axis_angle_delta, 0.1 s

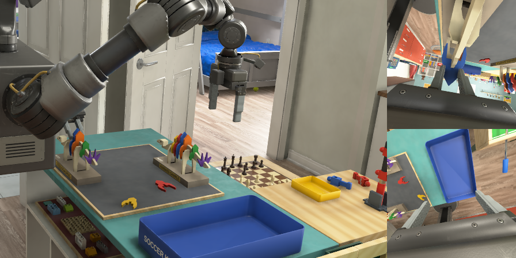R 566 -264 1164, 0 0 -100, 0 -100 0, 110. L 373 355 910, 3 -84 -54, 100 4 -1, 31. Camera -279 -1478 1577, 50 81 -30, 86 -50 9

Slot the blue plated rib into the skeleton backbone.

right position: 0.0 0.0 0.0; rotation: -0.12 0.03 0.99 0.1
left position: 0.0 0.0 0.0; rotation: 0.90 0.12 0.41 0.1; gripper: 4.6
